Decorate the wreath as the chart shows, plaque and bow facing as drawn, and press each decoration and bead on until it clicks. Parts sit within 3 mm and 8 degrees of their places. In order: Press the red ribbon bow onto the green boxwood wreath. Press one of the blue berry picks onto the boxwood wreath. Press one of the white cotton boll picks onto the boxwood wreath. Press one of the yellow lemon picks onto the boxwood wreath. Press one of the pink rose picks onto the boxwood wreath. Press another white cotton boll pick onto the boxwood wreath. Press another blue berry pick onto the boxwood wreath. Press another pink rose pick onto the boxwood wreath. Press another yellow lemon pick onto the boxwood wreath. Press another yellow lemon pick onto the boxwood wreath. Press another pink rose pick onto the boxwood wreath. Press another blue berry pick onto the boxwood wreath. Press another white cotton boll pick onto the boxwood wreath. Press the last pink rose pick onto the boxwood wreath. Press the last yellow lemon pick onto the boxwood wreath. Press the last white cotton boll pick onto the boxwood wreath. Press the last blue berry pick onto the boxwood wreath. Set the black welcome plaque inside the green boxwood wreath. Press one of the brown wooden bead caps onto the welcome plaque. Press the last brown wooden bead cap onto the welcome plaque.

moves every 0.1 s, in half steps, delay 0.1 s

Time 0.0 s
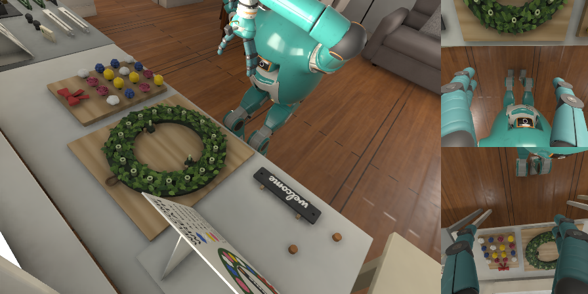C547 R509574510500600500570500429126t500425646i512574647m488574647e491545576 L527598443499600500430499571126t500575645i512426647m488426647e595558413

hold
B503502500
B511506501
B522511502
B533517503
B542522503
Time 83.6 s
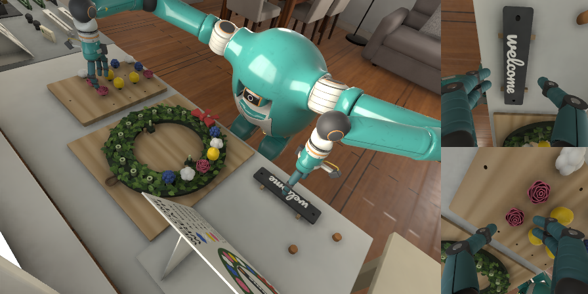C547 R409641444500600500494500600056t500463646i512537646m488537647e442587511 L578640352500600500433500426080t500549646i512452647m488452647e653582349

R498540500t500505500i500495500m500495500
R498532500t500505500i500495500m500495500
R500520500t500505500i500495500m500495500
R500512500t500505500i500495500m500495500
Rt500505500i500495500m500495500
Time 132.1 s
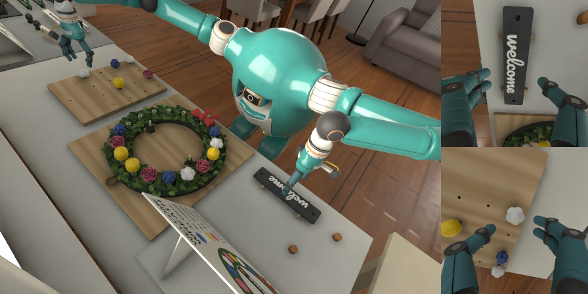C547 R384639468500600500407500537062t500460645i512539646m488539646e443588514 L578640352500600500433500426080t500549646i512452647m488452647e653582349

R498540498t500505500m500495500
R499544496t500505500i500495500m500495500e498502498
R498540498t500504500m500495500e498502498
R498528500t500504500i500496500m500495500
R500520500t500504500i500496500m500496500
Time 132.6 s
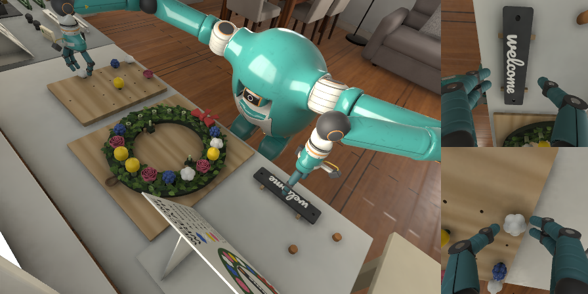C547 R383649467500600500407500537047t500468645i512532646m488532646e442590514 L578640352500600500433500426080t500549646i512452647m488452647e653582349

R500512500t500504500i500496500m500495500
Rt500504500i500496500
Rt500504500i500496500m500496500
Rt500499500i500496500m500501500
R500500500i500496500
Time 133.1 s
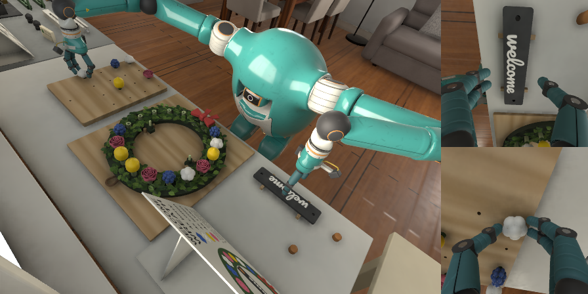C547 R384651467500600500407500537039t500471645i512526646m488528647e442590514 L578640352500600500433500426080t500549646i512452647m488452647e653582349

Ri500496500
Ri500496500
R500498500t500501500i500500501m500499500
R500488500t500505499i500498499m500496499
R502472500t500508498i500496498m500494499
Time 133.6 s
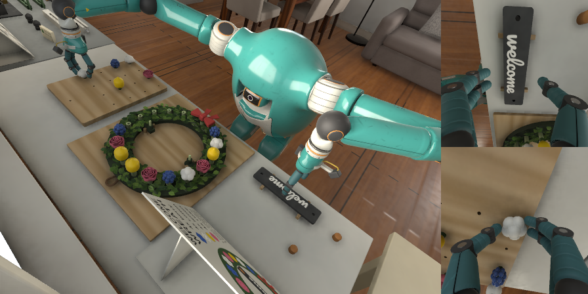C547 R383650467500600500407500537038t500471645i512524647m488528646e442590514 L578640352500600500433500426080t500549646i512452647m488452647e653582349

R504446499t500506499i500496499
R507426493t500505499
R521416476
R537420458500498498500t500505499i500496499m500495499
R553434444t500506499m500494499
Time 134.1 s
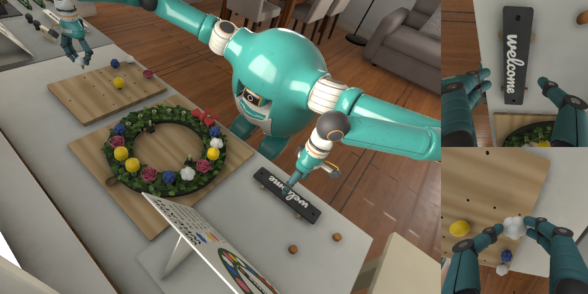C547 R388630462500600499407500537035t500473645i512522646m488527646e443585512 L578640352500600500433500426080t500549646i512452647m488452647e653582349

R563452433i500495499
R567468428t500507499m500494499
R570478424t500508498m500493499
R570488422i500495499e496488469
R572494422t500508498i500494499m500492499e496490467
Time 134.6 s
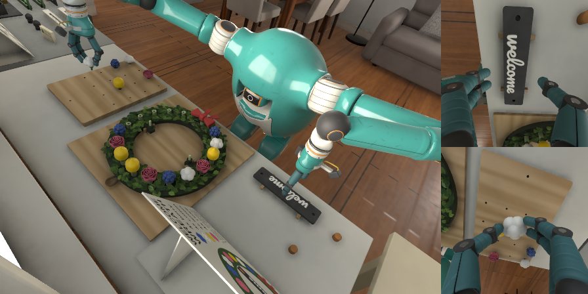C547 R407622442500600500407500537034t500473645i512522646m488527646e442583506 L578640352500600500433500426080t500549646i512452647m488452647e653582349

R572498422
R572500422
R572500422
R572500422500498498500
R572500422
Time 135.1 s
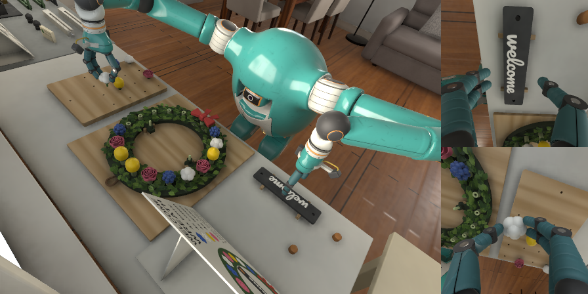C547 R427621421500600500407500536034t500473645i512522647m488527647e440583492 L578640352500600500433500426080t500549646i512452647m488452647e653582349

R570502424500500500500
R565506429e506494438
R558510439
R539514459
R519516476
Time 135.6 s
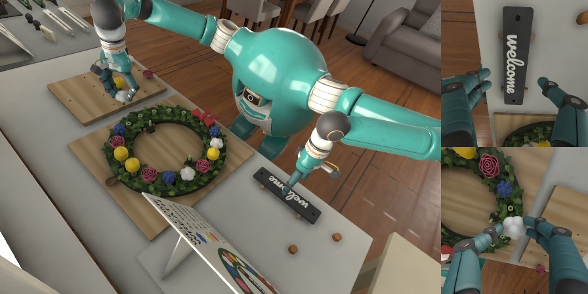C547 R443624404500600500407500536034t500473645i512522647m488527647e442582477 L578640352500600500433500426080t500549646i512452647m488452647e653582349

R507510491
hold
hold
hold
hold
R500516500
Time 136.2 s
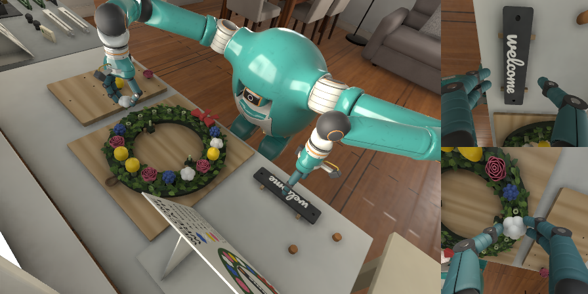C547 R444625402500600500407500536034t500473645i512522647m488527647e442583476 L578640352500600500433500426080t500549646i512452647m488452647e653582349

R500532502
R498548502
R498556500
R500552500
R500540500
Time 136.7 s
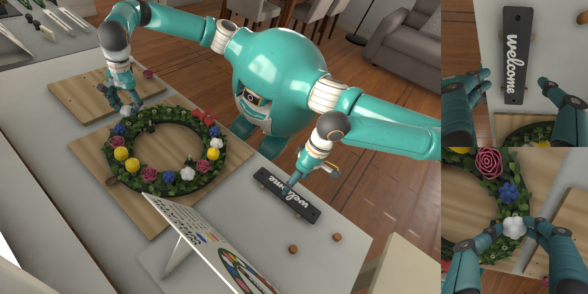C547 R444637403500600500407500536034t500473645i512522647m488527647e440588477 L578640352500600500433500426080t500549646i512452647m488452647e653582349

R500532500
R500528500
R500516500
hold
hold
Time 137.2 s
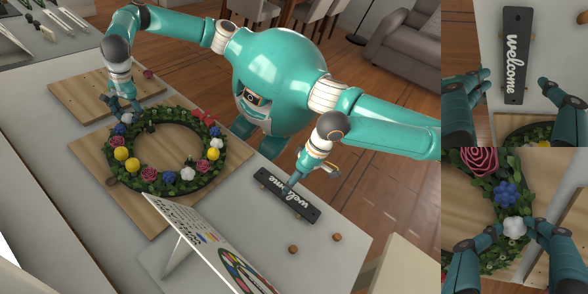C547 R444643403500600500407500536034t500473645i512522647m488527647e440591478 L578640352500600500433500426080t500549646i512452647m488452647e653582349

hold
R500506500t500516495i500489496m500486496
R500510500t500526490i500481493m500478492
R500514500t500529487i500478491m500475490
R500518500502500500500t500529487i500477491m500474490
R500526502t500529488m500474491
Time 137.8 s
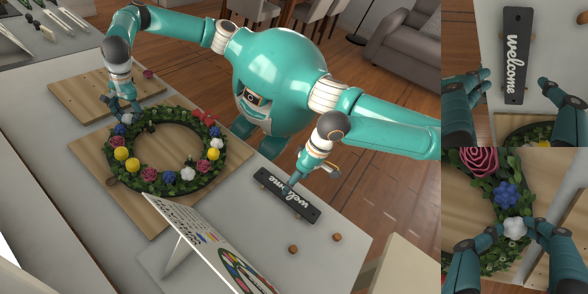C547 R444644402500600499407500536031t500475644i512521646m488526646e440591478 L578640352500600500433500426080t500549646i512452647m488452647e653582349

R500532502t500528488
R500532502t500529488m500475492
hold
hold
R500514502t500515495i500488496m500487497e500498500
R500500502t500499500i500499500m500499500e502492498
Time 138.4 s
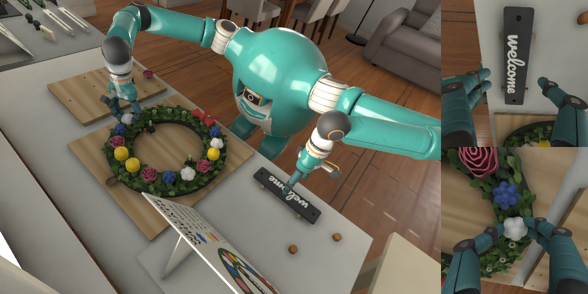C547 R444644402500600499407500536031t500476644i512521646m488527646e440592478 L578640352500600500433500426080t500549646i512452647m488452647e653582349

R500498502t500498500i500501500m500501500
R502496502t500498500i500502500m500502500
R502484500t500497500i500503500m500503500
R500470502t500492501i500511500m500507500
R501450512t500487501i500517500m500511500
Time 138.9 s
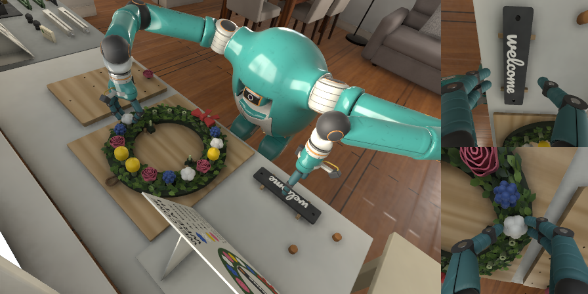C547 R444641403500600500407500536039t500471644i512525646m488530647e440589478 L578640352500600500433500426080t500549646i512452647m488452647e653581349

R501436528i500514500
R501444559500504500500i500508500
R501464587500510500500t500497500
R500480601500514500500
R499490605500514498500
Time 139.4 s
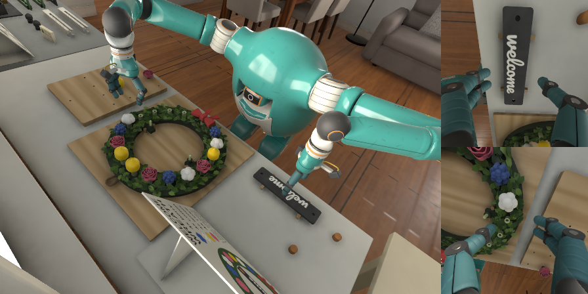C547 R444629418499600500409500541063t500459645i512540647m488540647e440584495 L578640352500600500433500426080t500549646i512452647m488452647e653581349

R501496605500514498500
R501500605502514498500
R501500605502514498500
R501500605500514498500
R501500605500514500500
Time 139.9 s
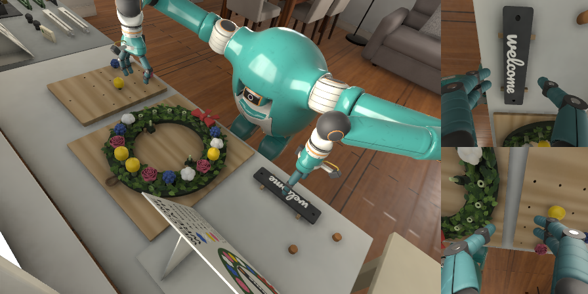C547 R444628447500600499415500553064t500459645i512540647m488540647e448581524 L578640352500600500433500426080t500549646i512452647m488452647e653581349

R501502605502516500500e563490596
R501506603502514498500e569494591
R502514601500514498500e576498586
R501528589500512500500e572498571
R501540571500510500500
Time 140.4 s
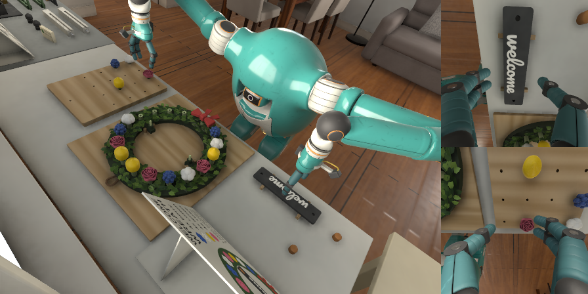C547 R445630475500600499423501564064t500459645i512540647m488540647e468579549 L578640352500600500433500426080t500549646i512452647m488452647e653582349

R499538540
R498530516502502500500
R500516504
hold
hold
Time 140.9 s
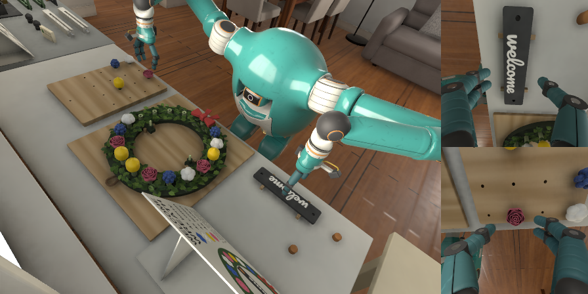C547 R445638483500600500425500567064t500459645i512540647m488540647e473578553 L578640352500600500433500426080t500549646i512452647m488452647e653582349

hold
hold
R500512500t500505500i500495500m500495500
R500526500
R500538500t500505500i500495500m500495500
R500542500t500505500i500495500m500495500
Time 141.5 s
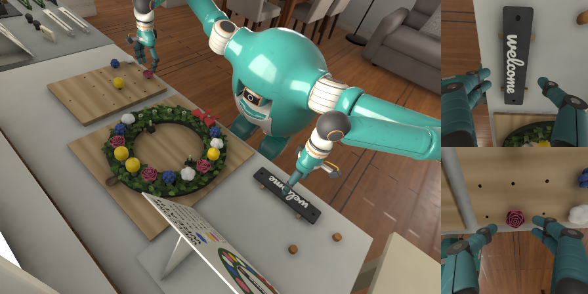C547 R445643483500600500425500567055t500463645i512536647m488536647e473578553 L578640352500600500433500426080t500549646i512452647m488452647e653582349

R500538500t500505500i500495500m500495500
R500530500t500505500i500495500m500495500
R500518500t500505500i500495500m500495500
R500510500t500505500i500495500m500495500
Rt500505500i500495500m500495500
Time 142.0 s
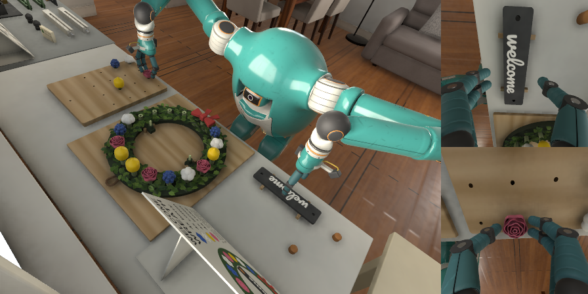C547 R445650483500600500425500566041t500471645i512529647m488529647e472578552 L578640352500600500433500426080t500549646i512452647m488452647e653582349

Rt500505500i500495500m500495500
Rt500499500i500495500m500499500
Rt500499500i500495500
Rt500502500i500499500m500498500
Rt500515496i500493497m500490497
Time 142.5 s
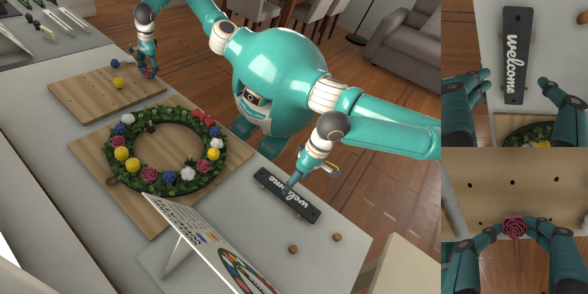C547 R445650483500600500425500567037t500471646i512524647m488527647e472578552 L578640352500600500433500426080t500549646i512452647m488452647e653582349

R500498500t500520494i500488496m500485496
R500488500t500521492i500485495m500483495
R500470500t500522492i500484495m500482495e502508502
R500444496t500522491i500482494m500481494
R502422486t500523491
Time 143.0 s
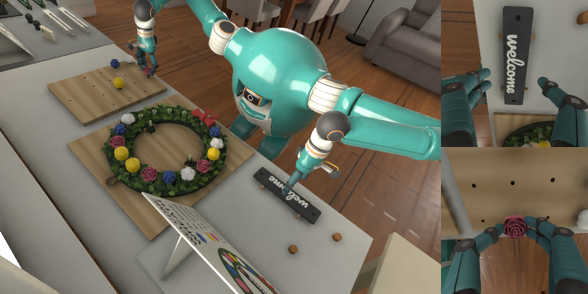C547 R445643483500600500425500567032t500475645i512524646m488525646e473579553 L578640352500600500433500426080t500549646i512452647m488452647e653582349

R505414462t500524490i500481493m500480493
R506420438t500527488i500478492m500477492
R508438416t500529487i500476491m500475491
R510456402
R509472396
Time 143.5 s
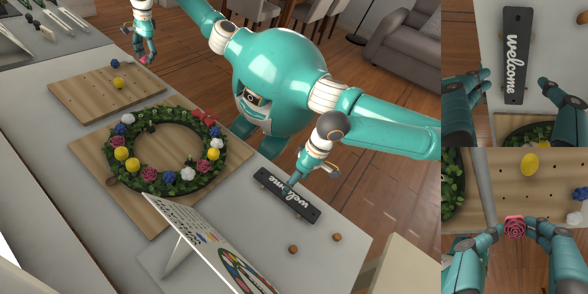C547 R446624465500600500426500567031t500476645i512523646m488525646e458579538 L578640352500600500433500426080t500549646i512452647m488452647e653582349

R509482392500498500500
R510492390e441506388
R510496390e454504385
R512500391500500500500e465502389
R511502393
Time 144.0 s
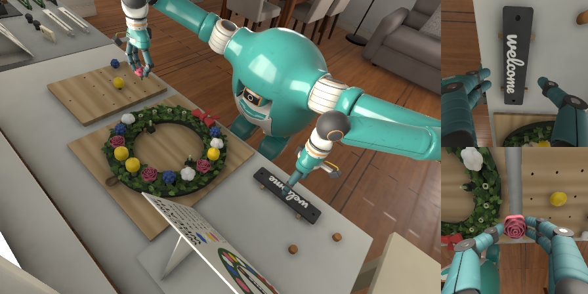C547 R449621435500600500425500566031t500476645i512523646m488525646e443581507 L578640352500600500433500426080t500549646i512452647m488452647e653582349

R508506400
R507510412
R506514438
R504516468
R501512488
